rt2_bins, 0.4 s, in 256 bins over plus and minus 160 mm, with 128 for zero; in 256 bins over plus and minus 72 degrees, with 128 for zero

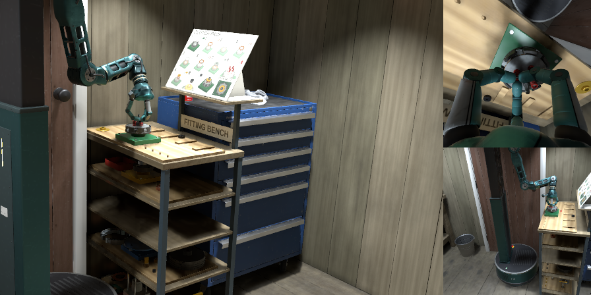R 406 -42 939, 0 0 -100, 13 99 0, 8, tips 0 -12 136, 11 6 137, -11 6 137. Base. Camera -1072 -1739 1395, 74 63 -24, 66 -75 6

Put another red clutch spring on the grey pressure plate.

0 128 128 127 128 128 128 255 128 128 128 128 128 128 128 128 128 128 128 128
